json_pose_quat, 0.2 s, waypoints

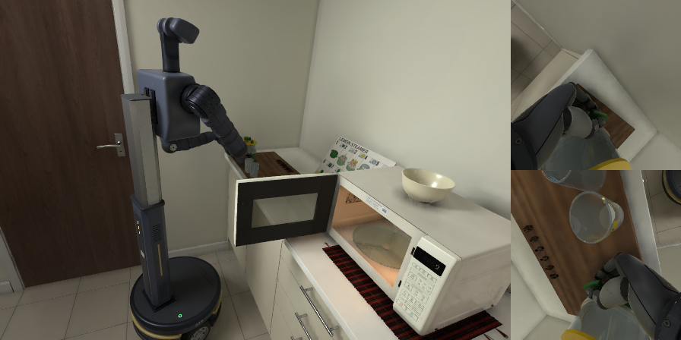R 589 45 56, 99 2 -16, -14 -33 -93, 0, tips 17 36 123, 16 57 125, 6 44 68, -10 41 61, -21 40 55. L 615 212 57, 94 -30 -18, 6 -35 93, 0, tips 17 -37 123, 16 -57 125, 7 -44 68, -10 -40 60, -21 -40 54. Base. Camera -498 -1149 701, 62 66 -41, 75 -66 6
{"right": {"position": [0.589, 0.045, 0.056], "rotation": [0.381, -0.625, 0.436, -0.524], "gripper": 0.000, "thumb": [0.017, 0.036, 0.123], "index": [0.016, 0.057, 0.125], "middle": [0.006, 0.044, 0.068], "ring": [-0.010, 0.041, 0.061], "little": [-0.021, 0.040, 0.055]}, "left": {"position": [0.615, 0.212, 0.057], "rotation": [0.451, 0.683, 0.348, 0.457], "gripper": 0.000, "thumb": [0.017, -0.037, 0.123], "index": [0.016, -0.057, 0.125], "middle": [0.007, -0.044, 0.068], "ring": [-0.010, -0.040, 0.060], "little": [-0.021, -0.040, 0.054]}, "base": [0.000, 0.000, 0.000]}

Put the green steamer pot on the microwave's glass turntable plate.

{"right": {"position": [0.589, 0.046, 0.063], "rotation": [0.381, -0.625, 0.435, -0.524], "thumb": [0.021, 0.074, 0.101], "index": [0.025, 0.019, 0.099], "middle": [0.006, 0.044, 0.066], "ring": [-0.010, 0.041, 0.058], "little": [-0.021, 0.040, 0.054]}, "left": {"position": [0.614, 0.211, 0.062], "rotation": [0.450, 0.684, 0.347, 0.457], "thumb": [0.020, -0.076, 0.101], "index": [0.025, -0.018, 0.099], "middle": [0.007, -0.044, 0.065], "ring": [-0.010, -0.041, 0.057], "little": [-0.021, -0.041, 0.052]}}
